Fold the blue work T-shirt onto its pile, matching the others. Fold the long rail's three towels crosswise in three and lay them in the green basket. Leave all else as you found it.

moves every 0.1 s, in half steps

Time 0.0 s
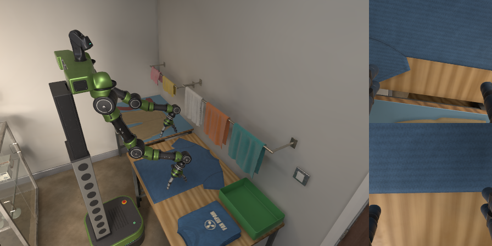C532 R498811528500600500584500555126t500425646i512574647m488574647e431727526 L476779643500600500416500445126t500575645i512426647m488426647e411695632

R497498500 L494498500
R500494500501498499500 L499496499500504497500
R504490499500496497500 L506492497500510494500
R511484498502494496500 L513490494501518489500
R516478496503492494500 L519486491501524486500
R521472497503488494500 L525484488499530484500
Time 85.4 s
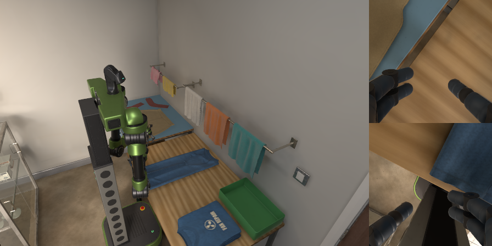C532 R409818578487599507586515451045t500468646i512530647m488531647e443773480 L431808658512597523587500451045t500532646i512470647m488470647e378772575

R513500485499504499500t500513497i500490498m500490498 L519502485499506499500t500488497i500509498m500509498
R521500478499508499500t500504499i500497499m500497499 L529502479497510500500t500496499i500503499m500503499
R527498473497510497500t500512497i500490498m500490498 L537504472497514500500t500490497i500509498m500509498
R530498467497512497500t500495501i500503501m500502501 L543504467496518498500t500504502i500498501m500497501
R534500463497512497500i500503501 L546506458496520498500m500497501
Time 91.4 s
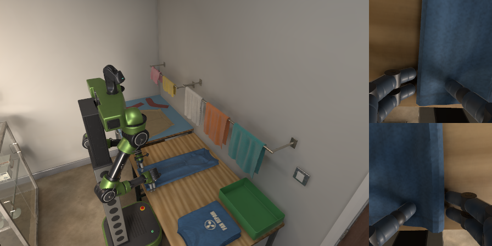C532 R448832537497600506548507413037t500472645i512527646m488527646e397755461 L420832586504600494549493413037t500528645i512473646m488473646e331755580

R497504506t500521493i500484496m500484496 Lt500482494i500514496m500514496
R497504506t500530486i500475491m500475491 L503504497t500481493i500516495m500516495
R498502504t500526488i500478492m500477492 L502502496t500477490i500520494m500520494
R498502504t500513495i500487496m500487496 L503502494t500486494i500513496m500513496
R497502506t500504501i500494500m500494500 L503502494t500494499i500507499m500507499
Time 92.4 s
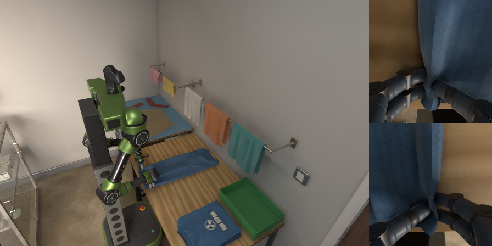C532 R447833539497600506548507413002t500492641i512511644m488511644e401756459 L421832585504600494549493413004t500509641i512488644m488488644e330755585

R497504506t500490505i500505503m500506503 L503504497t500503502i500499501m500499501
Rt500493503i500504502m500504502 L504506496t500496499i500503499m500503499
R498508504t500503500i500498500m500498500 L504506496t500488495i500510496m500510496
R498508504t500510496i500492497m500492497 L504504496t500481490i500517493m500517493
R497506506t500517492i500486494m500486494 L502502496t500478487i500519491m500519491
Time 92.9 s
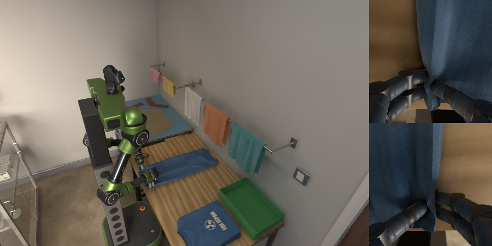C532 R446832540497600507548508413007t500488644i512513646m488512646e403756458 L422833584504600494549493413000t500507641i512490644m488491644e330756587

Rt500523487i500481491m500481491 L502502496t500479488i500519491m500519491
R497502503t500523486i500481491m500481491 L502502496t500478487i500519491m500519491
R497502503i500481491m500481491 L504502496
R498504504t500522486i500480490m500481490 L504504496m500520490
R498504504t500522486m500480490 L504504496i500519490
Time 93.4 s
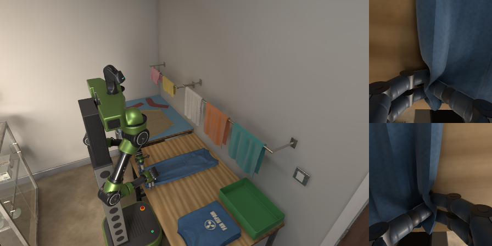C532 R446833541497600506548507413000t500494641i512508644m488507644e405756456 L423833583504600494549493413000t500506640i512491644m488491644e330756589

R497504506 L502504496
L502504496
R498504504
hold
L501504499
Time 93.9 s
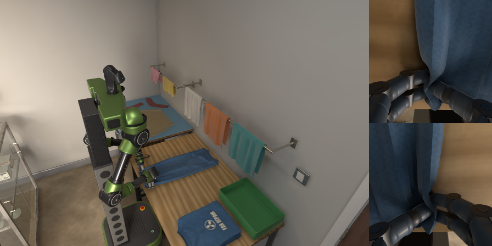C532 R445833541497600506548507413000t500494641i512508644m488507644e406756455 L423833582504600494549493413000t500506640i512491644m488491644e330756591

hold
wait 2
R503492500 L503492500
R506480503499500499500 L506480503
R510466505500500497500i500480490 L510464505501500499500
R515456508t500523486 L515456508t500478487
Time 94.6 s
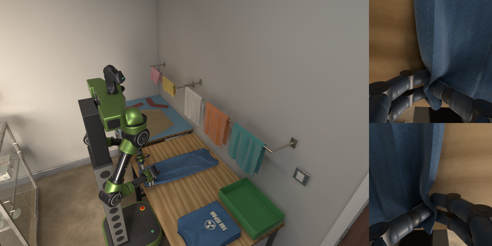C532 R446831542497600506548507413000t500494641i512508644m488507644e406756455 L423831582504600494549493413000t500506640i512492644m488492644e330756591

R521448511i500480490 L521448511
R526444514500500497500 L525444515501500499500
R532440517502500496500 L530440518503500497500i500520490
R537434520 L537436520502500496500
R543430523503500494500 L543430523503500494500
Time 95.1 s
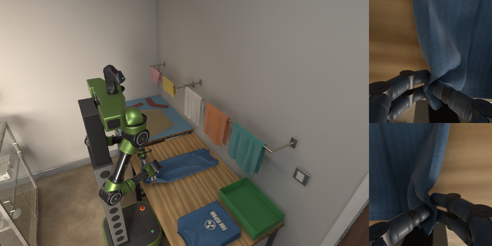C532 R451819544499600507549507413000t500494641i512508644m488507644e405758460 L428819585505600495548493413000t500506640i512492644m488491644e333758588

R551428526505500493500 L548428526503500492500
R557428530505500490500 L555428531505500490500
R561430534506500489500 L559430533506500489500
R564432534505500490500 L565432536508500490500
R566434537505500490500 L566434537508500490500
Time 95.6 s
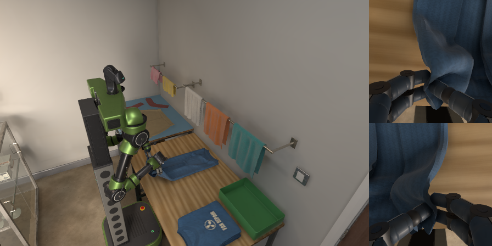C532 R463803551506599511549507413000t500494641i512508644m488507644e409764470 L441803591513599499548493412000t500506641i512492644m488491644e343764587

R569436537505500490500 L568436539506500492500
R570440539506500489500 L569440540505500490500
R570442539508500488500 L570442539506500489500
R572442540506500486500 L572442540508500488500
R572444540506500486500 L572442540509500486500
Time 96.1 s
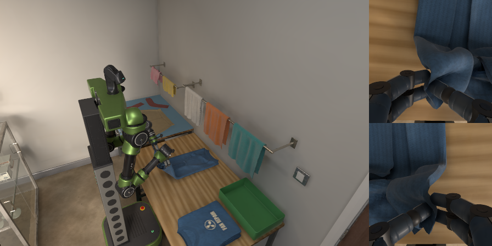C532 R478790559514598515549507413000t500494641i512508644m488507644e420772484 L456790600520598503547493412000t500506641i512492644m488492644e361772590

R572446540506500486500 L572444540509500486500
R575450540509500486500 L575450540508500485500
R576454542509500486500 L576456542508500485500
R580466543508500485500 L580468543508500485500
R581480545508500485500 L583480546509500486500
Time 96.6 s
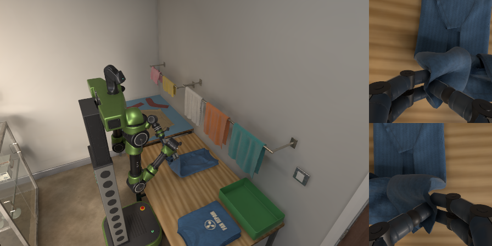C532 R495780568523595520550506414000t500494641i512508644m488507644e434775497 L473780609530595509547493412000t500506641i512492644m488492644e379775595

R584494548508500485500 L584492548508500488500
R584502548508500488500 L584502548508500488500
R584510548508500488500 L583510546508500488500
R584514545506500489500 L583514546508500488500
R584520545506500489500 L583520546506500489500
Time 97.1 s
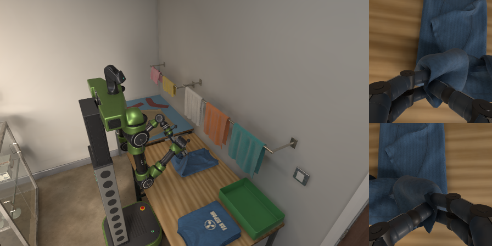C532 R514781578532592525551506414000t500494641i512508644m488507644e446775505 L491781619538592513546494411000t500506641i512492644m488492644e393775600

R581524545505500490500 L583524546505500490500
R580532543505500490500 L581532545503500492500
R577540543 L577540543503500492500
R575548540503500494500 L572548540505500493500
R570554539503500494500 L570554539
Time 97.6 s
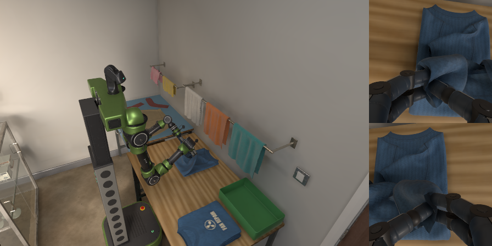C532 R531788588536589527551505414000t500494641i512508644m488507644e455774512 L509788628543589516546494411000t500506641i512492644m488492644e403774605

R568558536503500494500 L569558537503500494500
R566560537503500494500 L566560537503500494500
R566562537 L565562536
R565564536501500499500 L565562536501500499500m500521490
R564564534500500500500 L562564536499500501500
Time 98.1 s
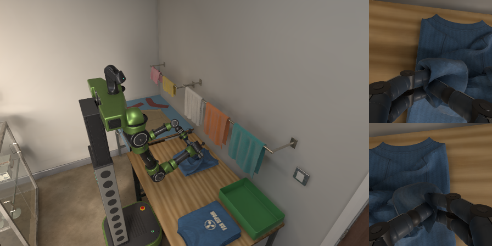C532 R545800595538588529551505414000t500494641i512508644m488507644e464771517 L522800635545588517545494411000t500506641i512492644m488492644e413771609

R559564533500500503500 L561564534
R555560531 L557562532497500503500
R552556528498500504500 L552558528t500477486
R548550526 L548550526498500504500i500520490
R546544523497500503500 L544544525498500504500
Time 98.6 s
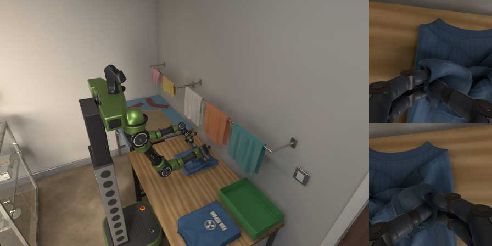C532 R559815602536589528551506414000t500494641i512508644m488507644e475766524 L536815643543589515545494411000t500506641i512492644m488492644e425766615

R541538522497500506500 L541538522498500504500m500521489
R537534520497500506500 L536534519498500504500
R532528517497500506500 L532528517497500506500
R526522514 L526522514
R518512508 L517512509
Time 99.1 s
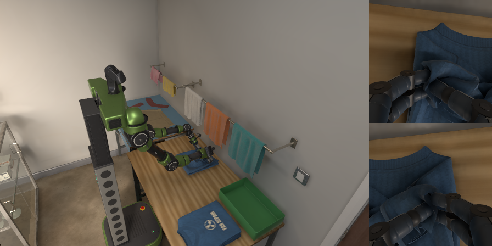C532 R567822606533591526551506414000t500494641i512508644m488507644e485758530 L544822647539591514546494411000t500506641i512492644m488492644e436758620

R508504503499500501500
hold
L499498499500500500500
L499498499
hold
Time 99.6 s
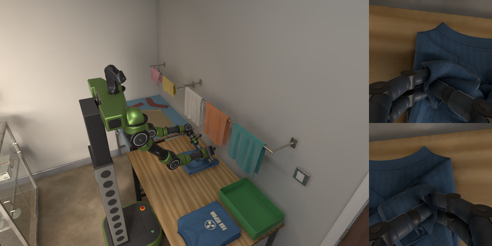C532 R568823607532591525551506414000t500494641i512508644m488507644e487757532 L545823648539591514546494411000t500506641i512492644m488492644e438757621

hold
hold
R496498498 L496498498
hold
L496498498
hold
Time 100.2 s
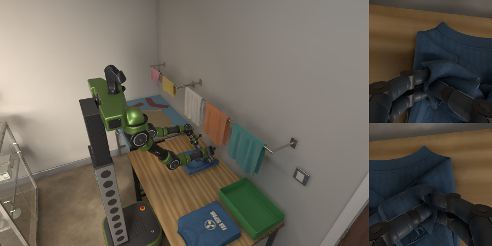C532 R568823607532591525551506414000t500494641i512508644m488507644e487757531 L545823648539591514546494411000t500506641i512492644m488492644e438757621

hold
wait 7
R494492497 L494492497499500501500
R490486495500502503500 L490486495
R486478494 L486478494497500503500
R482476489498500504500 L481476491497500503500
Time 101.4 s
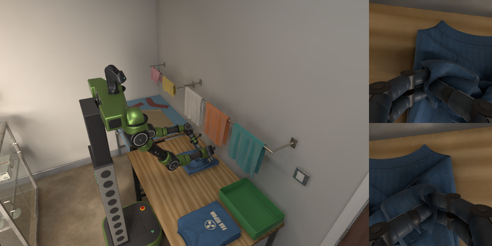C532 R566821606531592525550506414000t500494641i512508644m488507644e486758531 L544821647538592513546493411000t500506641i512492644m488492644e437758620

R477482486497500506500 L478482488497500506500
R474494483497500508500 L472494485495500507500
R477508486495500510500 L478508488495500510500
R483518491495500510500 L483518491495500510500
R492522497497500508500 L492522494495500510500
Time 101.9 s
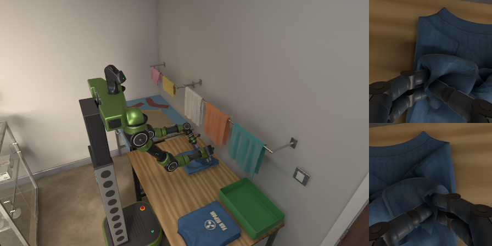C532 R562821604526594523550507414000t500494641i512508644m488507644e484759529 L540821645533594510546493412000t500506641i512492644m488492644e435760619

R496520498497500506500 L497520497
R499512499 L499512499
R499506499499500501500
hold
hold
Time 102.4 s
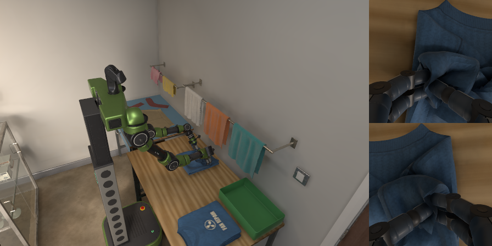C532 R562824604523595521550507414000t500494641i512508644m488507644e486758530 L539824644530595509546493412000t500506641i512492644m488492644e436758620

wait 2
R499498496t500520488i500482491m500483491 L497498503t500480488i500518491m500519491
R502498493t500508496i500493497m500493497 L494498505t500492496i500507496m500508496
R503498489t500490503i500507502m500508502 L492498510t500509503i500493501m500493501
R503498489t500487505i500510503m500511503 L492498510t500512504i500490502m500491502
R503498489t500479505i500517503m500519503 L492498510t500521504i500483502m500483502
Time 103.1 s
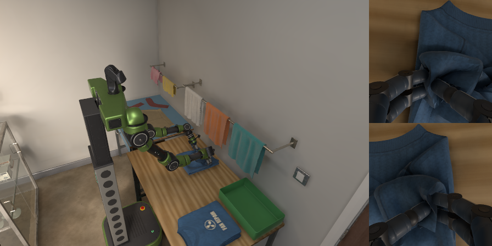C532 R563824602523595521550507414006t500488643i512512645m488512645e486758530 L539824646530595509546493412007t500512643i512488645m488488645e436759620

R503498489t500489503i500509502m500509502 L492498510t500512503i500491502m500491502
R503498489t500488500i500511500m500511500 L492498510t500512501i500489501m500489501
R503498489t500498500i500503500m500502500 L492498510t500504500i500496500m500496500
R505498487t500492500i500508500m500508500 L491498508t500507500i500492500m500492500
R505496487i500506500m500506500 L491498508
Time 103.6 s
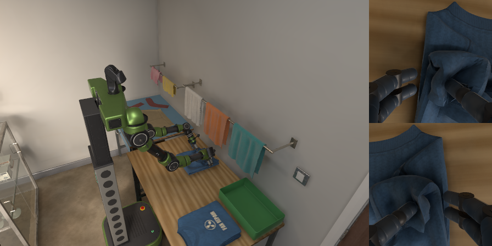C532 R564824600523595521550507414034t500473646i512525647m488525647e486758529 L538824648530595509546493412036t500528645i512474646m488474647e435759621

R503488492502500496500 L493490507502500496500
R500478494503500492500 L494480505503498494500
R490466492505500490500 L487468498505498490500
R481458488506500489500 L481458491506500489500
R468458483506500489500 L470458482506500489500
